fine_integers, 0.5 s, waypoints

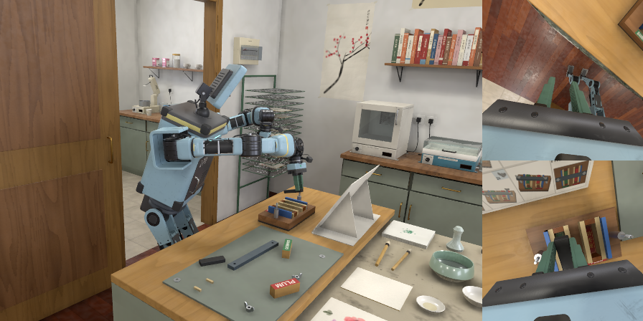R 580 15 149, 22 -24 -95, -38 -91 14, 27. L 341 307 240, 0 0 -100, 1 -100 0, 30. Base. Camera 717 -1746 742, -23 94 -26, 97 25 4
57978,1506,14880,28711,-5473,3897,2739,34128,30738,24045,-31393,-125,64,3001,0,0,0

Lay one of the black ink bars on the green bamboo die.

57952,1552,11393,28756,-5460,3894,2356,34137,30681,24069,-31395,-127,59,3001,-1,-7,2
